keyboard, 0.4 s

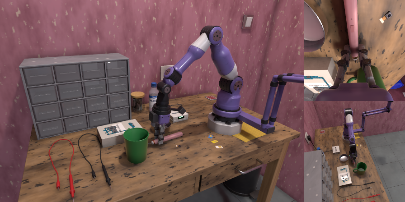R 28 426 643, -8 100 -4, 47 0 -88, 16. Camera 445, 0 38 92, 100 0 0

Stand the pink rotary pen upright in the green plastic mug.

> r26 x16
